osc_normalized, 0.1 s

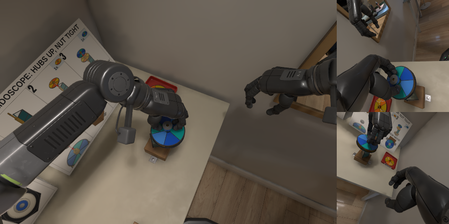R 416 -266 243, 0 0 -100, 83 56 0, 33, tips 15 23 124, 23 71 126, 6 70 125, -10 40 66, -22 39 60. L 474 -32 203, 0 1 -100, 20 98 1, 28, tips 16 -25 124, 24 -68 125, 6 -68 125, -10 -40 62, -22 -40 56. Base. Camera 256 49 691, 46 -18 -87, -37 -93 -1

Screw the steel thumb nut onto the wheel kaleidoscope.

[0.000, 0.000, 0.000, 0.000, 0.000, 0.000, 0.32, 0.000, 0.000, 0.000, 0.000, 0.000, 0.000, 0.000, 0.000, 0.000, 0.000, 0.000, 0.000, 0.000, 0.000, 0.000, -0.003, 0.000, 0.000, 0.004, 0.000, 0.204, 0.43, 0.000, 0.000, 0.000, 0.000, 0.000, 0.000, 0.000, 0.000, 0.000, 0.000, 0.000, 0.000, -0.001, 0.003, 0.006, 0.000, 0.000, 0.000]
